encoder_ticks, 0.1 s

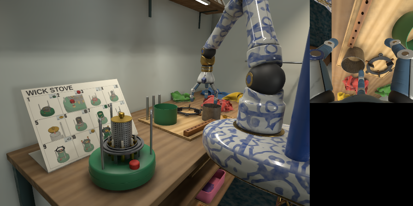R joints 52 20 16 117 -8 43 -18, 373 -245 155, 1 0 -100, 98 -22 1, 122, tips 0 -69 147, 60 34 147, -60 34 147. Torso joints 574. Base. Camera -51 717 394, 60 -76 -25, -78 -63 1
2637,2281,2229,3382,1958,2536,1838,122,0,-69,147,60,34,147,-60,34,147,574,0,0,2048

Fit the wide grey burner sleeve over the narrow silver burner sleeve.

2675,2344,2205,3309,1948,2540,1781,122,0,-69,147,60,34,147,-60,34,147,574,0,0,2048
